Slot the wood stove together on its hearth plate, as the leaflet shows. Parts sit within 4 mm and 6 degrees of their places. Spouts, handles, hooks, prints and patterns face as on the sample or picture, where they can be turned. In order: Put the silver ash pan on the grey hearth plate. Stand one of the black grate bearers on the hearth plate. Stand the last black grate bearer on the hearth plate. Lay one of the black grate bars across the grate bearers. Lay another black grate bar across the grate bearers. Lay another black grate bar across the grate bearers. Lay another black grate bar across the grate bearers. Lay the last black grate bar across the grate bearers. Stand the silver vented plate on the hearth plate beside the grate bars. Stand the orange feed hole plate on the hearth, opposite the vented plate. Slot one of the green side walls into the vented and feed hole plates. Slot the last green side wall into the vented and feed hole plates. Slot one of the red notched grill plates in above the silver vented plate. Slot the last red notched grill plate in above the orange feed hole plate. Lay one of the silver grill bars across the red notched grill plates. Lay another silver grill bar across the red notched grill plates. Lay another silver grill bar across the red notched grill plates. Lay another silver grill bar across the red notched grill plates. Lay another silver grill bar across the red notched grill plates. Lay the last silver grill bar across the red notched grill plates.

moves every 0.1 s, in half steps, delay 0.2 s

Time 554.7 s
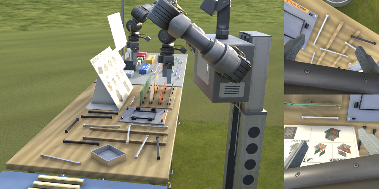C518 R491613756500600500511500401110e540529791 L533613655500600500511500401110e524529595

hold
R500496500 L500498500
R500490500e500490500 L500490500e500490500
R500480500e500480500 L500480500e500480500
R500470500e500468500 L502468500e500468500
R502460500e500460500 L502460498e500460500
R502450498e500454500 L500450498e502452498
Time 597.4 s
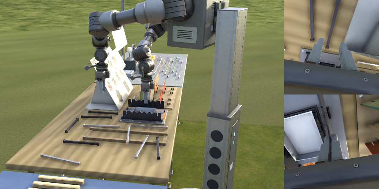C518 R509667723500600500515500599003e523565774 L447648714500600500515500599035e452547662

hold
hold
hold
R500502500500500500515
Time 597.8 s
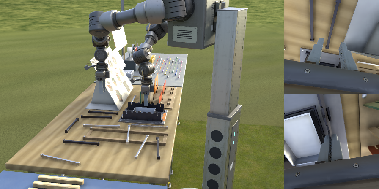C518 R509670723500600500515501599003e524567773 L448648714500600500515500599035e452547662

hold
hold
R500500500
hold
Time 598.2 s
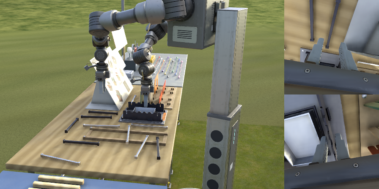C518 R509671723500600500515500599018e524567773 L448648714500600500515500599035e452547662

hold
hold
R500482500 L500516500502500500496
R500462500 L500534500504500500488
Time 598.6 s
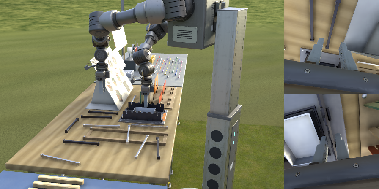C518 R509671723500600500515500599018e524567773 L448648714500600500515500599035e452547662

R500440506500506500500 L500556498504500500500
R503428514500514498503 L498566498504500500493
R505428526500524498500 L500574498504500500500
R508438534500534500500 L500574500506500500500
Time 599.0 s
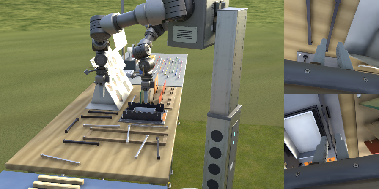C518 R509662724500600500518501598018e523563775 L447656713500600502515498599021e453551662

R510452538500538500500e510464540 L502572500506500500500
R510462540500540500500 L502568502506500500500
R510472540500540498500 L500554502
R510480540502540498503 L498540500504500500500
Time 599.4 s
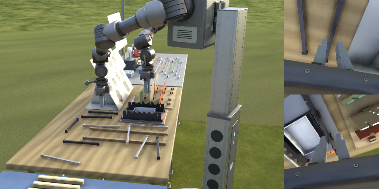C518 R511650730500600499540501592021e524555783 L448671713501600505515494599021e458562663

R508484540502540500500 L500528502506500500500
R508488538500540500500 L500522500506500500480
R510492540500540500500
R510496540500540500500 L500504500502500500500
